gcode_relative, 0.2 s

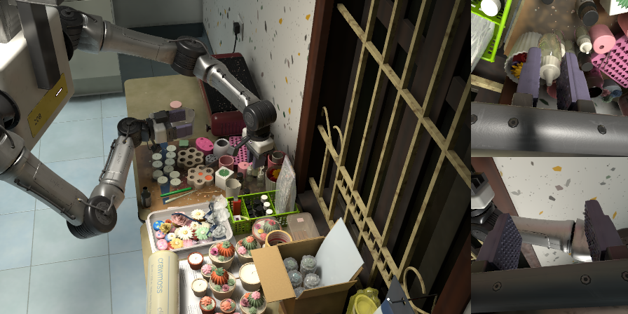R 385 244 203, 85 53 0, -53 85 0, 67. L 626 178 152, -1 0 -100, -69 73 0, 20. Base. Camera 792 -1059 1279, -14 73 -67, 98 21 3

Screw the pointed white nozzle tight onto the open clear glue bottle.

T2 G91 G1 X6.6 Y-4.0 Z-34.0 A0.4 B-0.2 C0.5 S8.2
